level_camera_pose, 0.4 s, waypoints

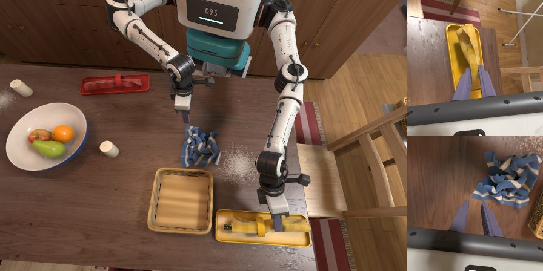R -57 656 397, 0 100 0, -6 0 -100, 29. L 254 687 0, 26 78 -56, -5 -57 -82, 18. Base. Camera 754, 2 90 43, 100 -2 0
R486664349500600500494500400029 L564672250526578444495443418018 B500500500

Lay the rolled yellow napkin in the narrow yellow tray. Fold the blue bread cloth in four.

L563676250526578444495443418012
